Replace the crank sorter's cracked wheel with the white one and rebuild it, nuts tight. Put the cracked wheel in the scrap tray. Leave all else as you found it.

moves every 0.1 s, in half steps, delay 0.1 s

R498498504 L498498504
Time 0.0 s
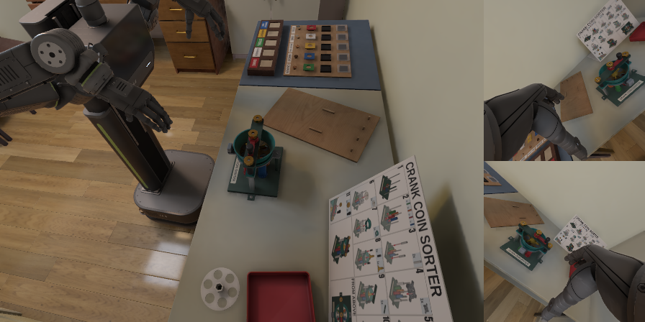C553 R437601357500600500597500477081t513490603i518589604m503590605r489590602l476588586e342574346 L463597436500600500403500523080t513510603i518411604m503410605r489410602l476412586e432543517

R498492504 L498494504
R498478504e500482500 L498480504e501482498
R499460502e500464500 L499460502e501464498
R499442502e500448500 L497442501e500448500
R497436501e502440501 L496436503e500442500
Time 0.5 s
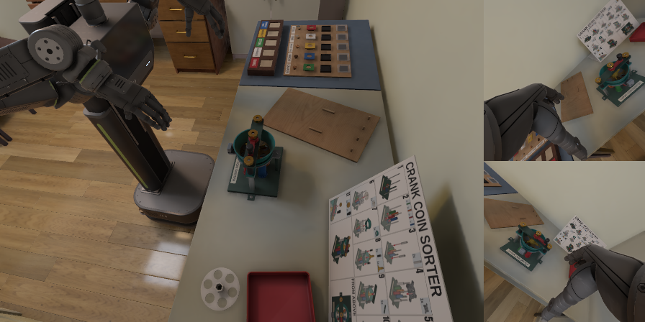C553 R437598357500600500597500477081t513490603i518589604m503590605r489590602l476588586e342569346 L463593436500600500403500523080t513510603i518411604m503410605r489410602l476412586e432539517

R496434503e502440501 L496434503e500442500
R498440504e500442500 L498440504e500442500
R498456504e499450497 L498456504e503446499
hold
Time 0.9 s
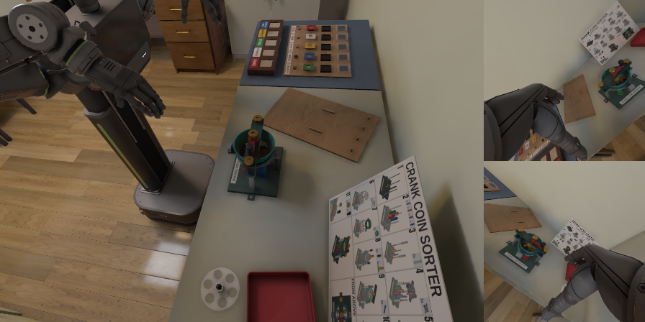C553 R437588357500600500597500477081t513490603i518589604m503590605r489590602l476588586e342560346 L463583436500600500403500523080t513510603i518411604m503410605r489410602l476412586e432530517

hold
hold
hold
R498496504
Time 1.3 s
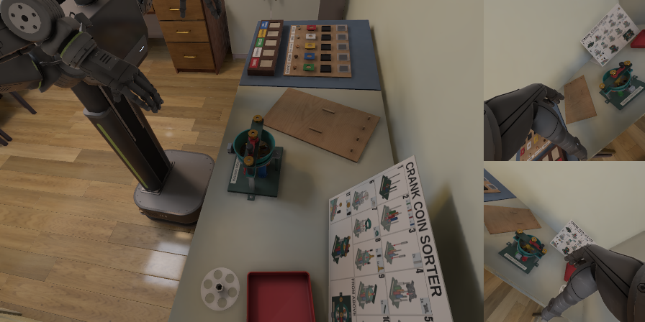C553 R437586357500600500597500477081t513490603i518589604m503590605r489590602l476588586e342558346 L463581436500600500403500523080t513510603i518411604m503410605r489410602l476412586e432528517

B502495501
B506484502
B510471504
L501500489 B514460505
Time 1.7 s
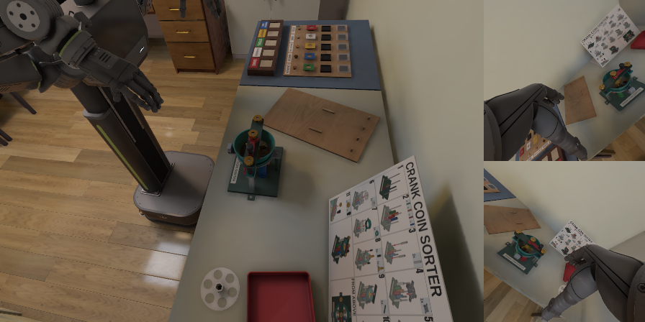C553 R438585353500600499597500478081t513490603i518589604m503590605r489590602l476588586e344558340 L464581432500600499402500522080t513510603i518411604m503410605r489410602l476412586e433528511

B518452507
B520446507
B521444508
B520444508
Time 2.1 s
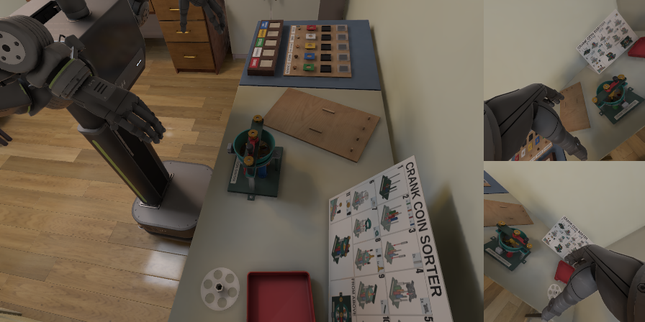C553 R443586330500600500598500480081t513490603i518589604m503590605r489590602l476588586e349558317 L468581409500600500402500520080t513510603i518411604m503410605r489410602l476412586e435528490

B519448507
B516455506
B513465505
B509476503
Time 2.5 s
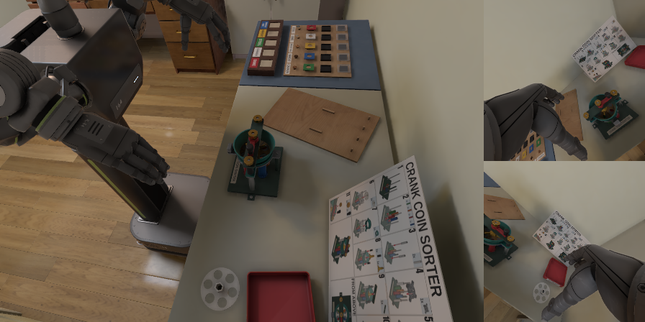C553 R448586311500600501598500482081t513490603i518589604m503590605r489590602l476588586e354558296 L471581390500600501402500518080t513510603i518411604m503410605r489410602l476412586e436528472

B504488501
hold
hold
hold
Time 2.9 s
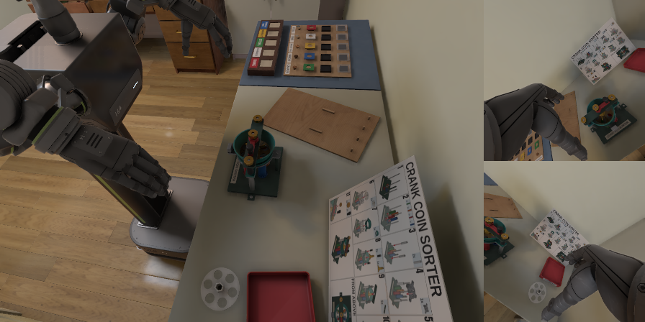C553 R449586309500600500598500482081t513490603i518589604m503590605r489590602l476588586e355558293 L471581389500600500402500518080t513510603i518411604m503410605r489410602l476412586e437528469

hold
hold
hold
hold
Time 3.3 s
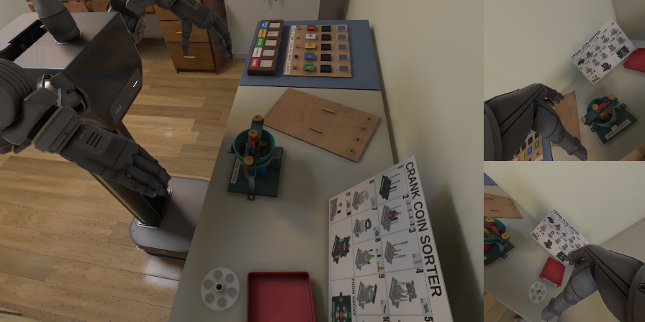C553 R449586308500600500598501482081t513490603i518589604m503590605r489590602l476588586e355558293 L472581388500600500402500518080t513510603i518411604m503410605r489410602l476412586e437528468

hold
hold
hold
hold
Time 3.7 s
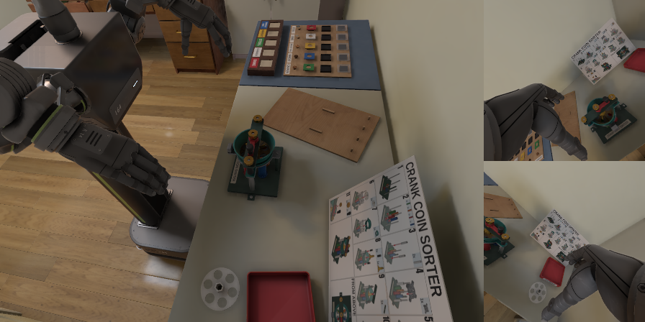C553 R449586309500600500598500482081t513490603i518589604m503590605r489590602l476588586e355558293 L471581389500600500402500518080t513510603i518411604m503410605r489410602l476412586e437528468

hold
Lr500504501
Li501500500m501500500r500524499l501513505
Li502500500r501550481l504539502
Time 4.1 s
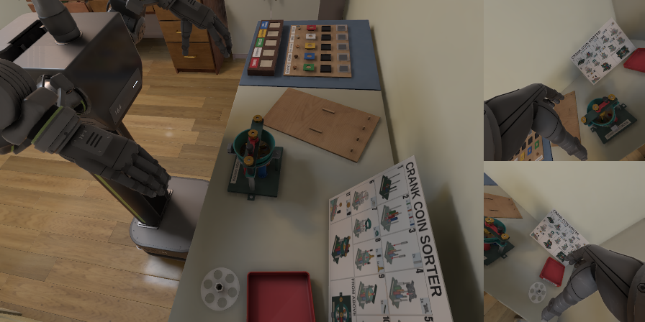C553 R449586309500600500598500482081t513490603i518589604m503590605r489590602l476588586e355558293 L471581388500600500402500518080t513510603i518411604m504410605r489419603l477416588e437528468

Lm502500500r502548459l506552481
Lr502527458l504538461
Ll502514465
Ll500500484
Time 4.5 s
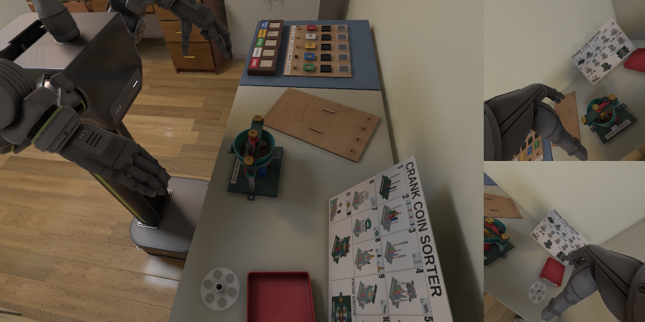C553 R449586309500600500598500482081t513490603i518589604m503590605r489590602l476588586e355558293 L471581388500600500402500518080t513511603i520411604m505411605r491466559l482468556e437528468

Lr500499497l500499495
Lr500500498
Rr500496501
Ri501500500m501500500r500476499l501487505
Ri502500500r501450481l504461502
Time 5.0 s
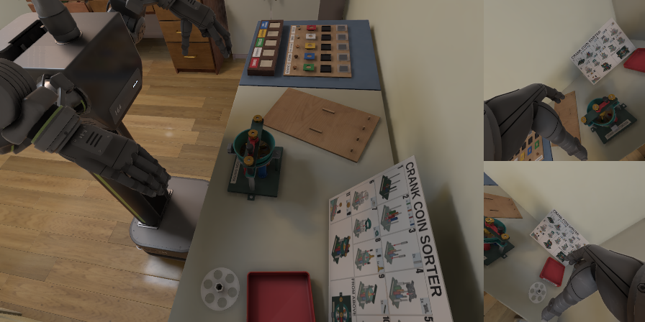C553 R449586309500600500598500482081t513490603i518589604m504590605r489581603l477584588e355558293 L471581388500600500402500518080t513511603i520411604m506411605r491466556l482467551e437528468

Rm502500500r502452459l506448481
Rr502473457l504462461
Rr501494474l502486467
Rl500499482
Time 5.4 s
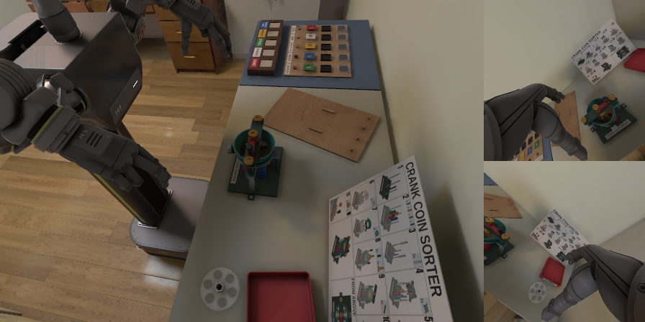C553 R449586309500600500598500482081t513489603i520589604m505590605r491533558l482532556e355558293 L471581388500600500402500518080t513511603i520411604m506411605r491467556l482467551e437528468

Rl501500496
Rr500500499l501500498 L500502509t500496501i500507501m500504500
L504514520500502500500t500490501i500513501m500510500
L514530537500504500500t500489501i500514500m500512500
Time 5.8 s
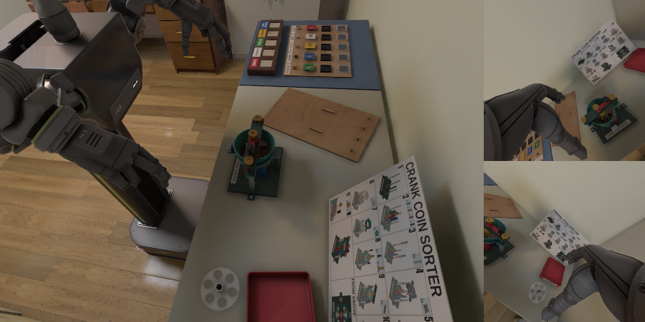C553 R449586309500600500598500482081t513489603i520589604m505590605r491534556l482532551e355558293 L472582389500600500402500518076t513506604i520419605m505415605r491467556l482467551e437528469

Rl500500499 L526552563500508500500t500487500i500511500m500512500
L537572586500510500500t500494500i500505500m500506500
L541586601500512500500t500495500i500502500m500505500e525544593
L544594609500512500500t500496500i500502500m500502500l501500499e523552597
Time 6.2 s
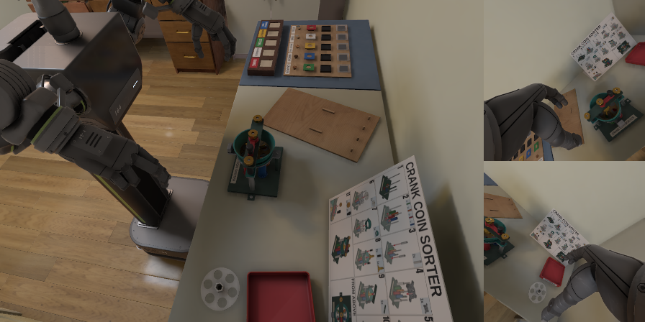C553 R449586309500600500598500482081t513489603i520589604m505590605r491534556l482532550e355558293 L477591400500600500403500523055t513495605i520429605m505426605r491467556l482467551e441533480

L543596611500512500500t500486499i500507499m500506499r500499498l501500498e530572605
L544596609500512500500t500499500i500501500m500501500r500499500l501500500e532588610
L546596610500512500500t500502500i500498500m500501500r500500501e524596609
L544592604500512500500r500500501l500500501e517604605
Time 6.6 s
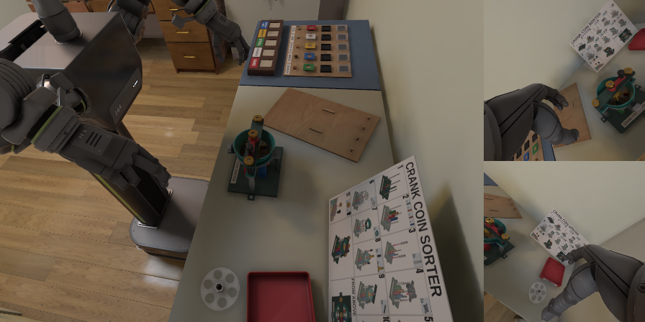C553 R449586309500600500598500482081t513489603i520589604m505590605r491534556l482532550e355558293 L484606417500600500404500530047t513490604i520431605m505429605r491466555l483467550e445545496

L537582595500510500500e510602593
L529566575500508500500e506594576
L519546553e502570552
L512528532e503550532
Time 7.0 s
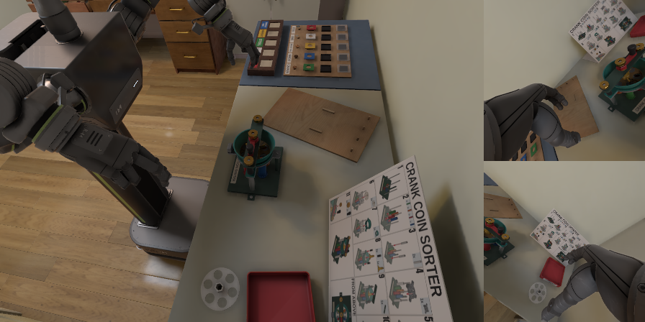C553 R449586309500600500598500482081t513489603i520589604m505590605r491534556l482532550e355558293 L490618430500600499406500534049t513492604i520430605m505430605r491466556l482467550e446560510

L506512516501502498500e501526516
L501504507
hold
L497500501500500500500
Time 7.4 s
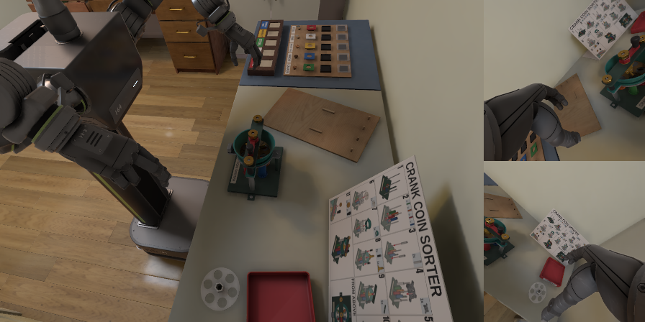C553 R449586309500600500598500482081t513489603i520589604m505590605r491534556l482532550e355558293 L491620431500600500406500535049t513492604i520430605m505430605r491466556l482467550e446563512

hold
hold
hold
hold
L496498503
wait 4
R498500504503502499500
R501502507512504497500
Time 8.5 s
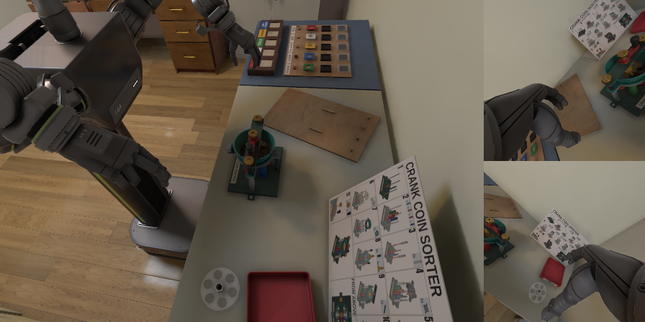C553 R449586309500600500598500482081t513489603i520589604m505590605r491534556l482532550e355558293 L491620432500600500406500535049t513492604i520430605m505430605r491466556l482467550e446563512

R506506516529510496500
R512512526548516492500e503532484
R519514535570524491500e504546478
R529512547595530491500e509560471
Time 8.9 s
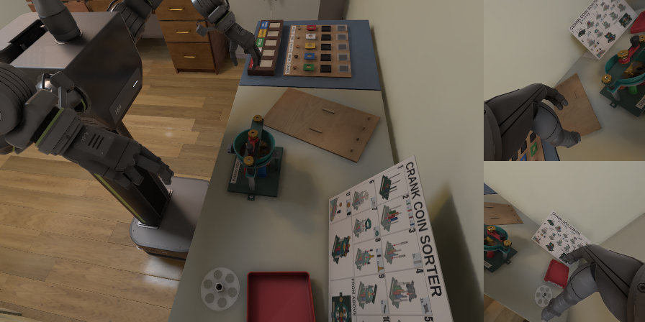C553 R450587312503599516597501476081t513489603i520589604m506590605r491534556l482532550e355562291 L491620432500600500406500535049t513492604i520430605m505430605r491466556l482467550e446563512

R537504557617536495500e517576464
R548494567638542503500e528590460
R559480572658544512500e541600460
R569468574674544529500e555606462
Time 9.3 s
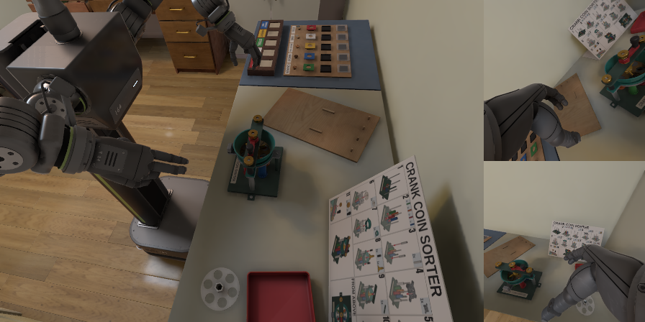C553 R457587322514570570591519463081t513489603i520589604m506590605r491534556l482532550e359575285 L491620431500600500406500535049t513492604i520430605m505430605r491466556l482467550e446563512

R582458571688540546500e578606466
R595454571698532568500e597608472
R610460571705524591500e618602480
R625474578704512615500e638590494
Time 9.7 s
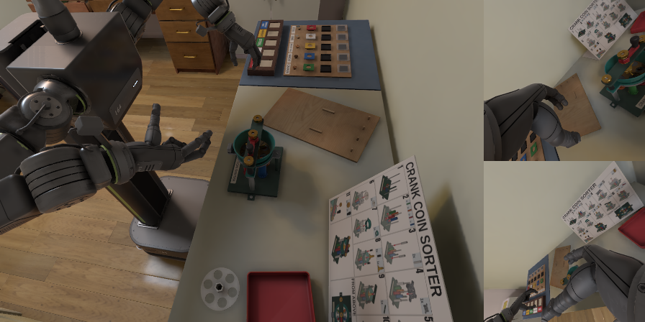C553 R470578334527484595573567491081t513489603i520589604m506590605r491534556l482532550e372592280 L491620431500600500406500535049t513492604i520430605m505430605r491466556l482467550e446563512

R637498595700500638500e653572508
R644530622690488660500e671544522
R639566656675482679500e680522540
R624596684655480692500e680494555
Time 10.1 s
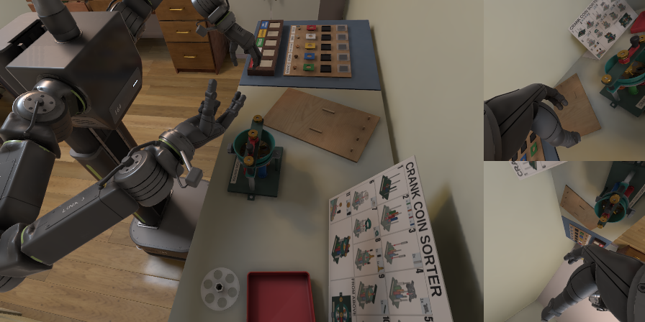C553 R493576347563435543516566574081t513489603i520589604m506590605r491534556l482532550e397602282 L491620431500600500406500535049t513492604i520430605m505430605r491466556l482467550e446563512

R598604692638486695500
R570594676622502692500
R544580651610518686500
R520574627595536679500e603394577
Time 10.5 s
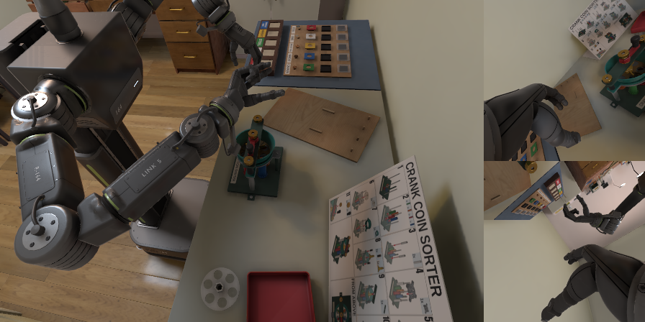C553 R511593374598502521480486597081t513489603i520589604m506590605r491534556l482532550e421595293 L491620432500600500406500535049t513492604i520430605m505430605r491466556l482467550e446563512

R498576603581552671500e584386579
R481576577568570657500e567376582
R469574552555584643500e551374585
R462568524543598626500e537378586
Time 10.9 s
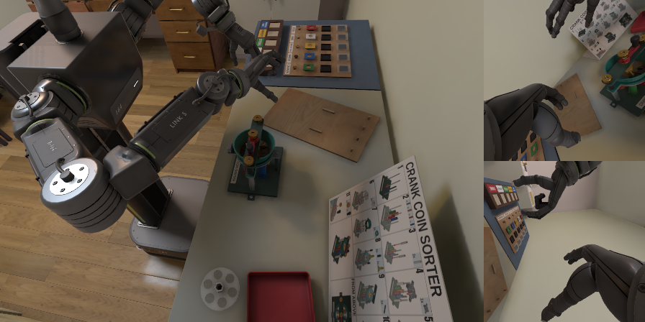C553 R511608390565574515538451578081t513489603i520589604m506590605r491534556l482532550e433578305 L491620432500600500406500535049t513492604i520430605m505430605r491466556l482467550e446563512

R458560500531608607500e524382586
R457548478521614587500e513390586
R459536461513614568500e503400583
R462524449506612549500e495410577
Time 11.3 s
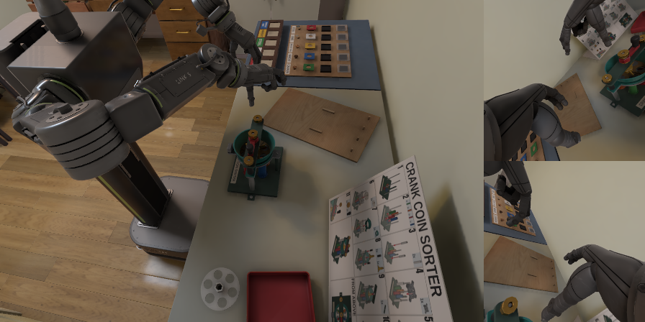C553 R504618391519598507593480532081t513489603i520589604m506590605r491534556l482532550e436561317 L491620432500600500406500535049t513492604i520430605m505430605r491466556l482467550e446563512

R463512443501606536500e491422571
R466502445498596523500e488434563
R469496448496582514500e488446554
R475492455494566508500e489458543
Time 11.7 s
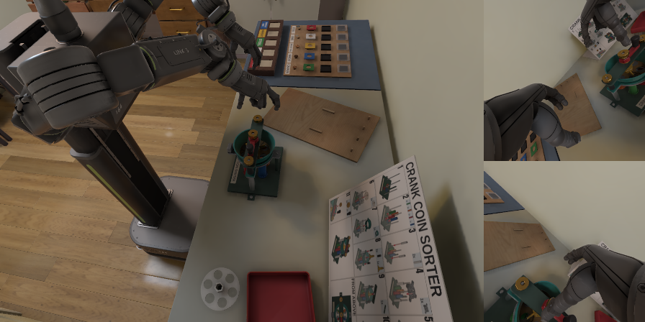C553 R498621382502600503597499476081t513489603i520589604m506590605r491534556l482532550e434549327 L491620432500600500406500535049t513492604i520430605m505430605r491466556l482467550e446563512

R481492465494550504500e491470533
R487492476496534503500e495482524
hold
hold
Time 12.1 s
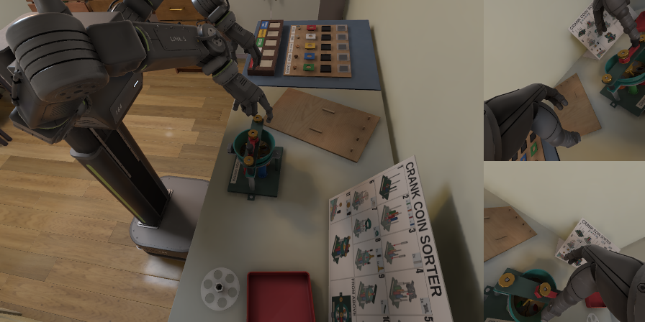C553 R495620377500600500587500451081t513489603i520589604m506590605r491534556l482532550e433545331 L491620432500600500406500535049t513492604i520430605m505430605r491466556l482467550e446563512

hold
R496500498
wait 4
R496498498
hold
hold
R496512498t500505501i500492501m500495500
